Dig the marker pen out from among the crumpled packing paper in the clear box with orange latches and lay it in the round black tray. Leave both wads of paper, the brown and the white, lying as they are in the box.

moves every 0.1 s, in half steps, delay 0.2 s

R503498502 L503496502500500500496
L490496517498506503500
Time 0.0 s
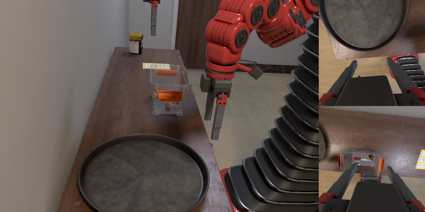C528 R498564518500600500496500600080e539494547 L540596404500600500496500600080e578534434

L469496542495516506491e503514510
L448496566490528513500e513526510
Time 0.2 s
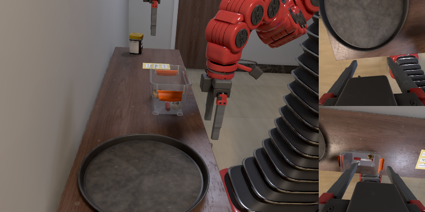C528 R498564518500600500496500600080e539494547 L540596404500600500496500600080e578533434

L439496585487534518494e522542504
L440494600486538519500
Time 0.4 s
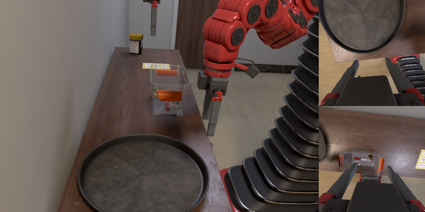C528 R498564518500600500496500600080e539493547 L537596407498600498501502600071e579534435

L443492613488542519493
L448488623493546512500
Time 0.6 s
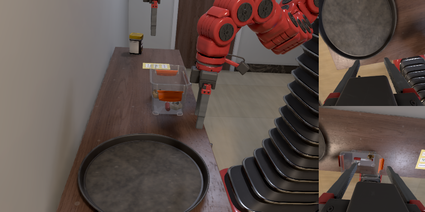C528 R498564518500600500496500600080e539493547 L531596414493600494511507599065e580537435

L453488630495548506494
L459486634499548502500
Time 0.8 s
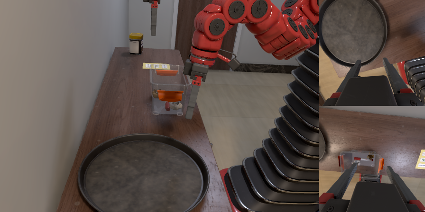C528 R499564518500600500496500600080e539493547 L526595424487599491523511597058e582540437

L467486635499550502493
L477486635500550500500
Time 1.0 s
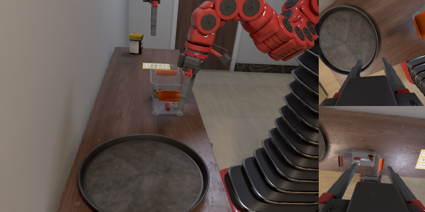C528 R498564518500600500496500600080e539493547 L522594434485598492536513592052e580541440

L485488631497550500494
L491490628497548500500
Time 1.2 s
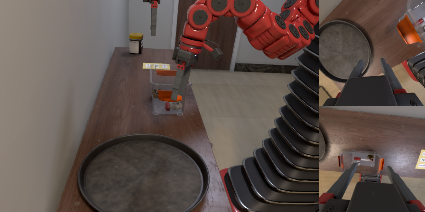C528 R498564518500600500496500600080e539493547 L519594446484598493549514586045e578540445

L497490625497548500500
L500490620497550500500
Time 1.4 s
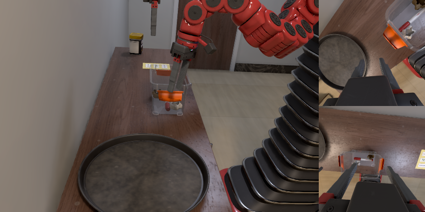C528 R499564518500600500496500600080e539493547 L518593456483598495561515578039e576540449

L504492618497550498500
L506494612497550498500
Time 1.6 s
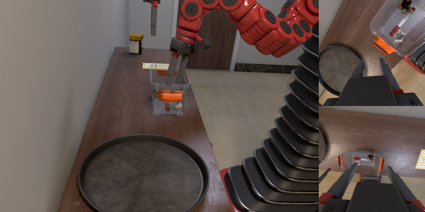C528 R498564518500600500496500600080e539493547 L517592467482598496571516569039e574539453

L510498607496548499500
L512500601497548500500
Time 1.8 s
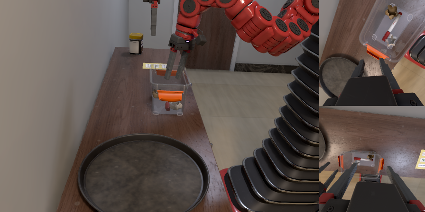C528 R498564518500600500496500600080e539493547 L517592477482598498580516557039e572538457

L514504595497548500500
L513506590496548499500
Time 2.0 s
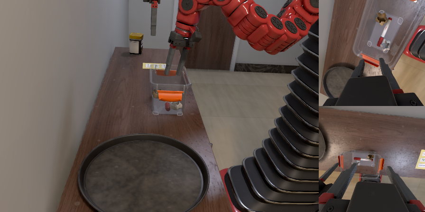C528 R498564518500600500496500600080e539493547 L518592485482598499588517545039e571538461

L513508582496548499500
L511510568496544499500
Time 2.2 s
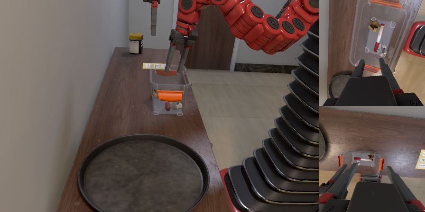C528 R498564518500600500496500600080e539493547 L519592493482598500593517532039e569538465

L508508549497536500500
L506506529497524500500
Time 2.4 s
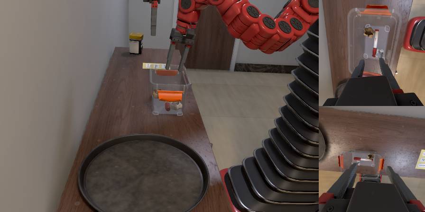C528 R498564518500600500496500600080e539493547 L519593500483598501597517519039e568539469

L504502515
hold
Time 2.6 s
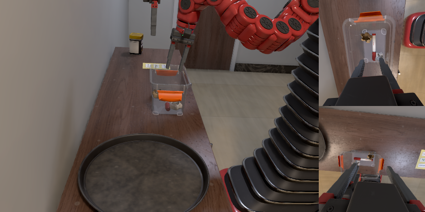C528 R498564519500600500496500600080e539493547 L520594504483598502598517508039e568540472

L502498501500502500500
hold
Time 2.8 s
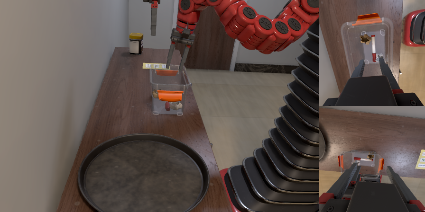C528 R498564518500600500496500600080e539493547 L520594505483598502598517505039e567541473

hold
hold
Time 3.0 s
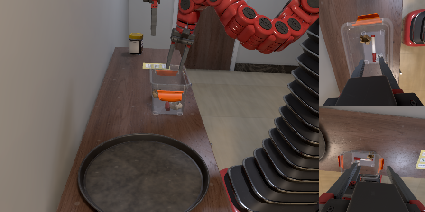C528 R498564518500600500496500600080e539493547 L520595505483598502598517505039e567541473

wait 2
L503496502
hold
L504494501
L504496501
hold
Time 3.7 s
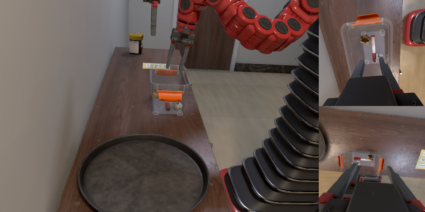C528 R498564518500600500496500600080e539493547 L520594505483599502598517504039e567541473

hold
L502502501
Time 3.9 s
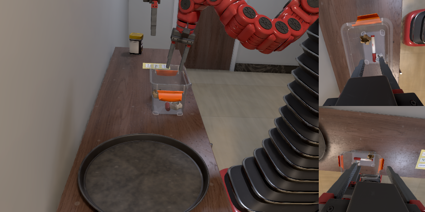C528 R498564518500600500496500600080e539493547 L520594505483599502598517504039e567540473

L497528498500500497500
L492560497499500492500
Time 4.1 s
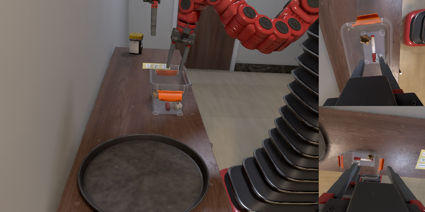C528 R498564518500600500496500600080e539493547 L520594505483599502598517504039e567540473

L487594498498500483500
L485612496497500478500
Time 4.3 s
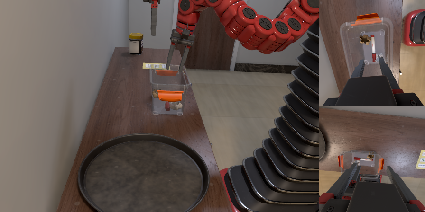C528 R498564518500600500496500600080e539493547 L520595505483599502599517504039e567541473

L487618498497500478500
L491616498496500482500
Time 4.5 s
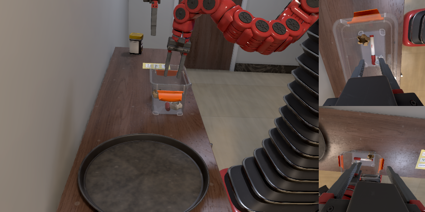C528 R499564518500600500496500600080e539493547 L518605505489599502599511504039e567545476

L498602499
L504586498
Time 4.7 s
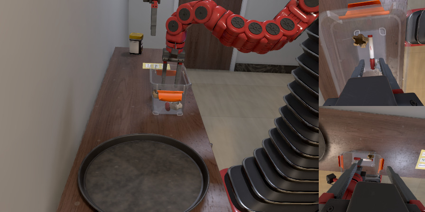C528 R498564518500600500496500600080e539493547 L517615505497600502600503504039e564549482

L502564497497500500500
L503544500
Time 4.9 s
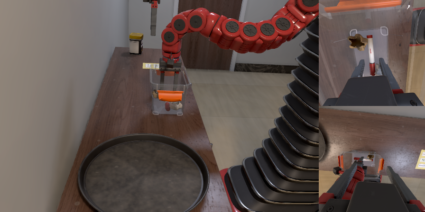C528 R498564518500600500496500600080e539493547 L517624505501600501600499504039e563553487

L503524500
L501510498
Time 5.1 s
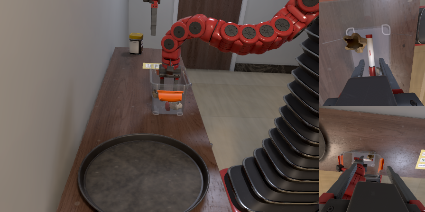C528 R499564519500600500496500600080e539493547 L517630505501600501600499504039e563557489

hold
hold
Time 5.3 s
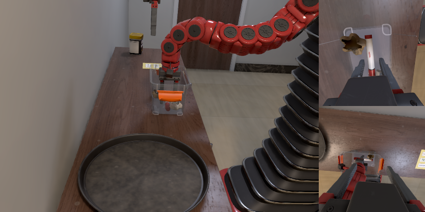C528 R498564519500600500496500600080e539493547 L517632505501600501600499504039e564558490

hold
L502498501499500502461
hold
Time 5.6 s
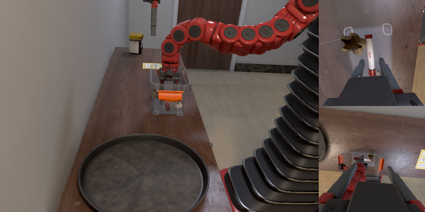C528 R498564519500600500496500600080e539493547 L517632505500600500600500504039e564558490

hold
L503496500
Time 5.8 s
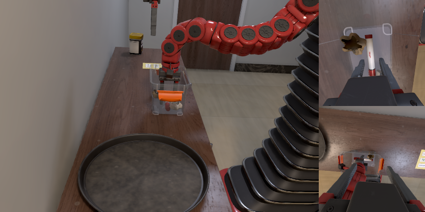C528 R498564519500600500496500600080e539493547 L517632505500600500600500504039e564558490

hold
hold
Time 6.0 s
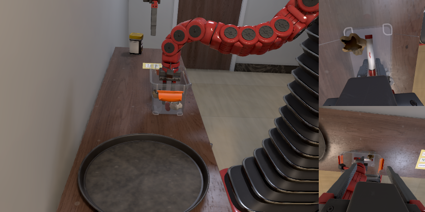C528 R498564519500600500496500600080e539493547 L517632505500600500600500504019e564559490

L502498501500506500500
L502496501500514500500
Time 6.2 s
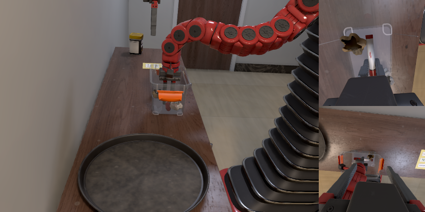C528 R498564518500600500496500600080e539493547 L517632505500600500600500504016e564559490

L502494501500524500500
L501494498502528501500
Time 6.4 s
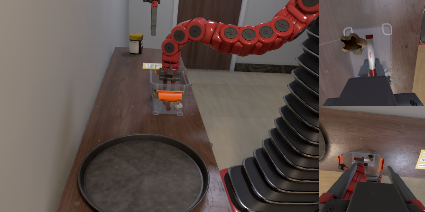C528 R498564518500600500496500600080e539493547 L517632505500600500600500502016e564559490

L501490498502528501500
L503480500500520500500
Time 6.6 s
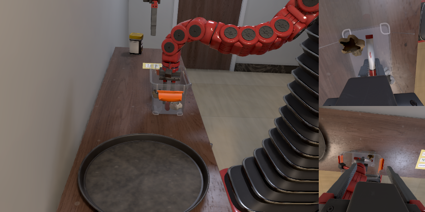C528 R498564519500600500496500600080e539493547 L517632505500600500600500495016e564559490

L502460501500514500500
L502440501
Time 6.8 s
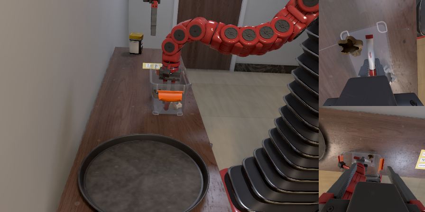C528 R498564519500600500496500600080e539493547 L517631504500600500599500487016e564559489

L503418500502502504500
L506400499501500508500e503446460
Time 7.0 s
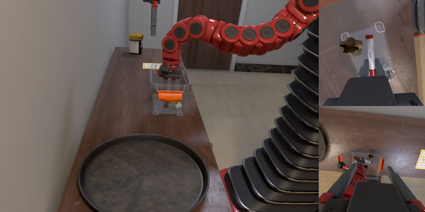C528 R498564518500600500496500600080e539493547 L517629505500600500599500484016e564558489

L510386497502500514500e509440447
L516382499502500517500
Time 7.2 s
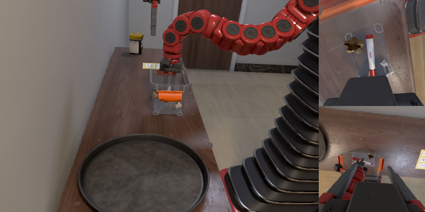C528 R498564519500600500496500600080e539493547 L517621505498600500599502483016e564555487

L518386499504500518500
L517396498504500515500
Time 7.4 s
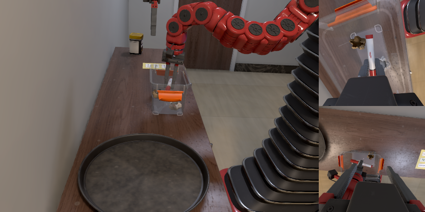C528 R498564518500600500496500600080e539493547 L517611505492600501598508483016e565550482

L514420498503500510500
L510452500
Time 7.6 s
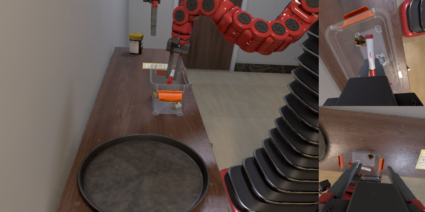C528 R499564518500600500496500600080e539493547 L518604504488599501598512483016e567546477

hold
hold
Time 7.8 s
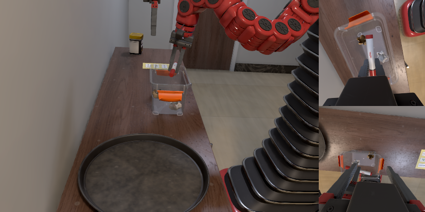C528 R499564518500600500496500600080e539493547 L520595504483599502597517483016e567542474

hold
hold
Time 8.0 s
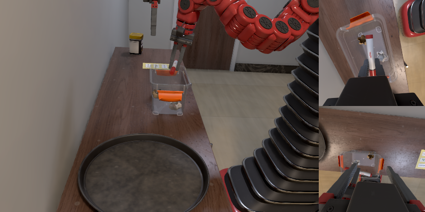C528 R498564519500600500496500600080e539493547 L520594504484599502597517483016e567540473

L494496468499496502500
L485496434499492502500
L472496397499484504500
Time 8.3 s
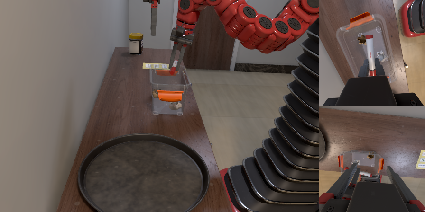C528 R498564518500600500496500600080e539493547 L520594504484599502597517483016e567540473

L463498380500476507500
L454498371498468509500
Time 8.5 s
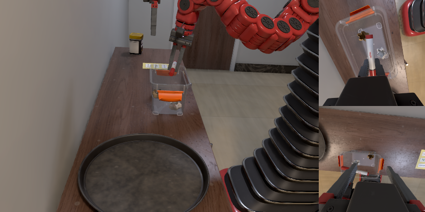C528 R498564519500600500496500600080e539493547 L518594498483599501597517485016e568540471

Re497500498 L451498371498464509500e496516462
L451498368500460510500
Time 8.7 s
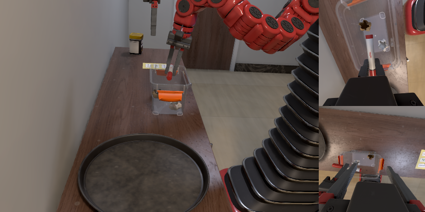C528 R498564518500600500496500600080e539493547 L515594488482598500598518493016e569539466

L453500370500458510500e488524469
L457508370500456510500e490514473
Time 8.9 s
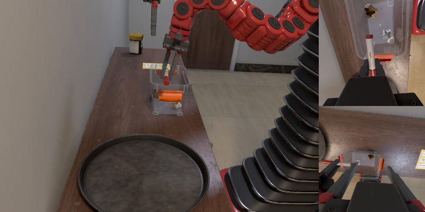C528 R499564518500600500496500600080e539493547 L511594477480598498598520503016e569539462

Re498498499 L461516371501458508500e489510482
L467528370502460507500
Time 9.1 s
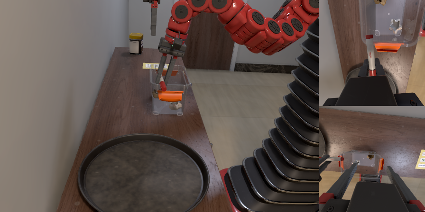C528 R498564518500600500496500600080e539494547 L507595466478597497596523515016e568541459

L474538371501462506500
L483544372500464503500
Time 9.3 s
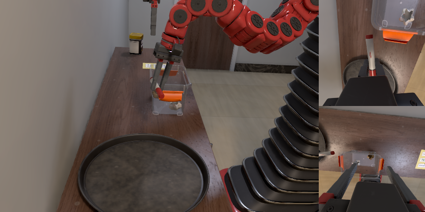C528 R498564518500600500496500600080e539493547 L503596455477597495593524526016e567542457

L493550375498468499500
L506554375498472496500
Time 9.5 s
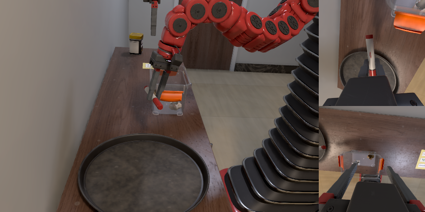C528 R499564518500600500496500600080e539493547 L501599446477597494591524535016e566542456

L518558379498476496500
L529558382498482493500
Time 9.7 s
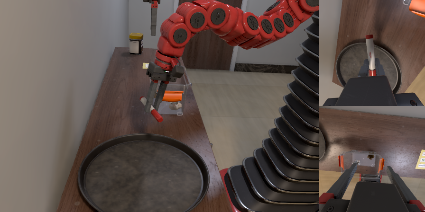C528 R498564518500600500496500600080e539493547 L500605433478597493586523546016e563542455

L535560389498486493500
L539564404499492492500
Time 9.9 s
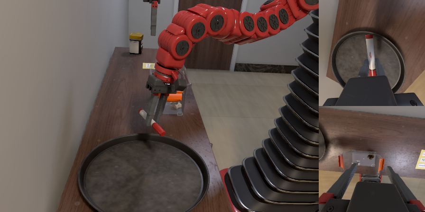C528 R498564518500600500496500600080e539493547 L502610423480598492583521552016e559541454

L537568423
L528568453498500496500
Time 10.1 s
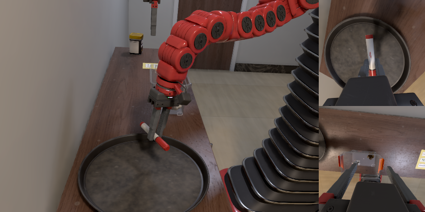C528 R498564518500600500496500600080e539493547 L505616413483598491582519555016e556540450

L518564476
L508552493
